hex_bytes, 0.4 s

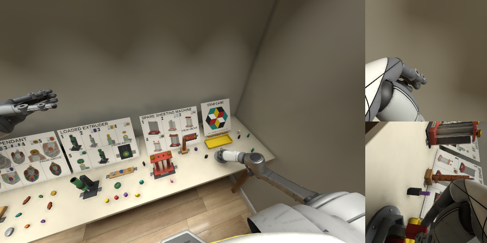R 276 722 475, 1 65 76, -100 -2 2, 2, tips 16 37 134, 17 64 136, 7 48 73, -11 45 64. L -440 214 348, 72 1 69, 69 -12 -72, 104, tips 9 10 133, 25 -112 135, 7 -113 135, -11 -113 131. Base. Camera 800, 0 67 74, 100 0 0

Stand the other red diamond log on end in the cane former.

8AC7FF891800800800FFF800800800800800800800800800800800800800800800800800800000800800800800800800800800800800800800800800800
